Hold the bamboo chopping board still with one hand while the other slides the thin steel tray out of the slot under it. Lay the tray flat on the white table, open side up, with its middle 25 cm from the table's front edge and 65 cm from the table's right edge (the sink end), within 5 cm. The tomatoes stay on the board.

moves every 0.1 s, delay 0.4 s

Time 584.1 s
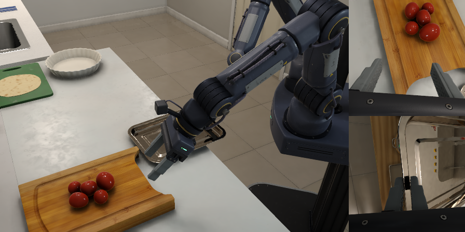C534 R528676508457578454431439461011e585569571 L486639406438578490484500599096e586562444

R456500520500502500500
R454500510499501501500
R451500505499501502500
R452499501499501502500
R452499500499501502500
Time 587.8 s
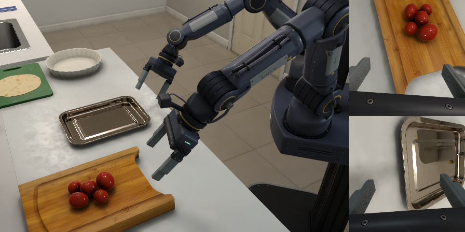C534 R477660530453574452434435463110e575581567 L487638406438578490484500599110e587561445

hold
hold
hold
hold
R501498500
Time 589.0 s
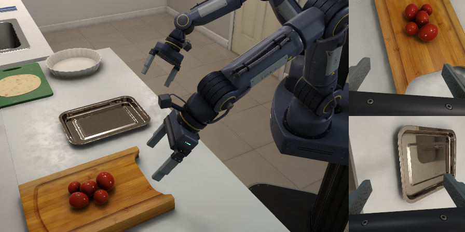C534 R482650531453575452434435463110e580574568 L487638406438578490484500599110e587561445

hold
hold
hold
hold
hold
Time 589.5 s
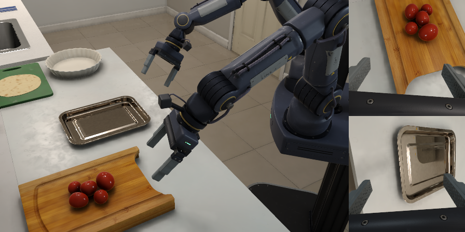C534 R482650531453575452434435463110e580574568 L487638406438578490484500599110e587561445

hold
hold
hold
hold
hold
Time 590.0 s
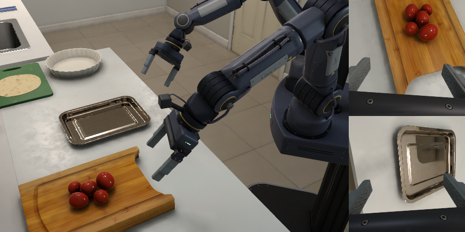C534 R482650531453575452434435463110e580574568 L487638406438578490484500599110e587561445

done
